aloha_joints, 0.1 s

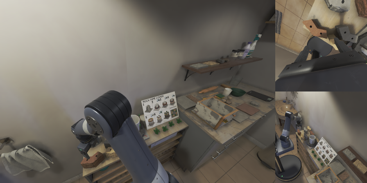R joints -37 36 92 -1 52 165, 414 260 193, 1 -1 -100, 79 -62 1, 88. Torso joints 582. Base. Camera 22 119 829, 77 -34 -54, -40 -92 0
[-0.637, 0.637, 1.600, -0.012, 0.903, 2.883, 0.80, 0.582, 0.000, 0.000, 0.000]

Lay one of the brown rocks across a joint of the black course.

[-0.652, 0.742, 1.609, -0.003, 0.784, 2.895, 0.80, 0.582, 0.000, 0.000, 0.000]
